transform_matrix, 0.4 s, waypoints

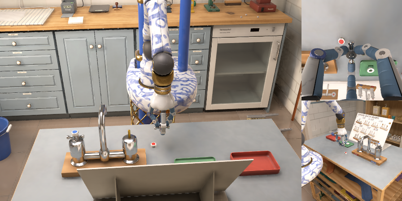R 440 -3 928, 1 0 -100, 51 86 0, 28, tips 0 -16 144, 14 6 143, -31 17 146. Base. Camera 1412 -102 1616, -86 5 -51, 6 100 -1
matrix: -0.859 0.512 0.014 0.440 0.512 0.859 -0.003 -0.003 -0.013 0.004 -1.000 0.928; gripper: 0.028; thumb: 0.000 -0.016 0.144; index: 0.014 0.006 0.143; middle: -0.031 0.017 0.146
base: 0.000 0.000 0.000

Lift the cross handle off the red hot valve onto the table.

matrix: -0.859 0.512 0.012 0.416 0.512 0.859 0.001 0.028 -0.010 0.007 -1.000 0.868; gripper: 0.014; thumb: 0.000 -0.009 0.141; index: 0.002 0.003 0.137; middle: -0.012 0.007 0.139
